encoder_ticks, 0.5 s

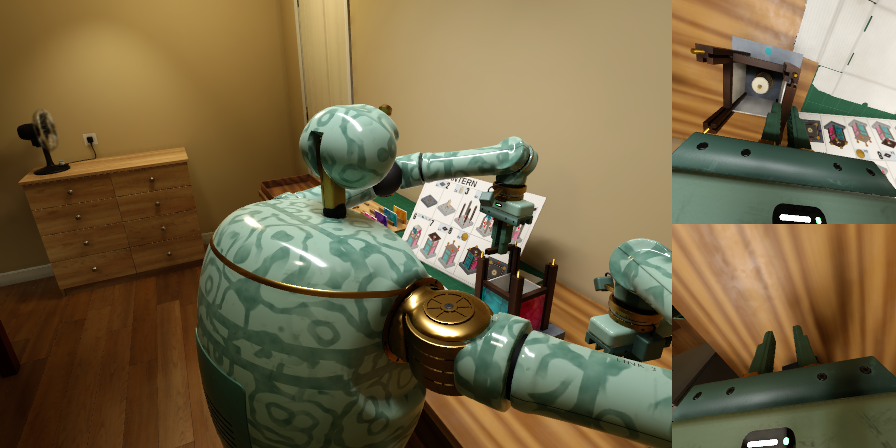R joints 107 77 -92 126 131 -113 22, 400 -341 132, 0 0 -100, 90 -44 0, 26. L joints 111 -1 -85 58 145 -128 -86, 548 -22 212, -8 2 -100, 21 98 0, 11. Torso joints 258. Base. Camera -266 -509 660, 54 75 -39, 79 -60 -6
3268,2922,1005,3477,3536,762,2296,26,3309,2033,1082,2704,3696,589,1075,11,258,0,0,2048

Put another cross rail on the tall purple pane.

3268,2922,1005,3477,3536,762,2296,26,3299,2031,1083,2700,3682,595,1068,0,258,0,0,2048
